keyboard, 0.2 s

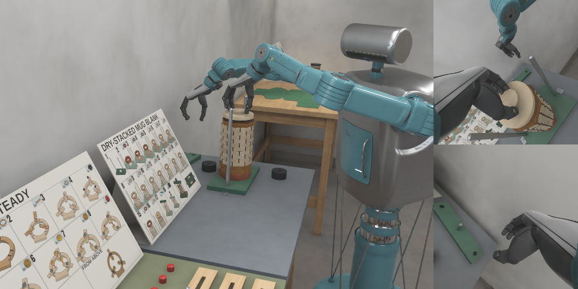R -70 480 1787, 0 100 0, -98 0 18, 41, tips 15 19 125, 21 75 125, 4 75 125. L 92 387 1577, 0 100 0, 85 0 -52, 42, tips 15 -18 124, 21 -75 126, 4 -75 125. Base. Camera 652, 1 31 95, 100 -4 0

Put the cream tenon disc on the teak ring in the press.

R> x1 L> f8 thumb 0 14 2 index 0 -9 2 middle -1 -5 1
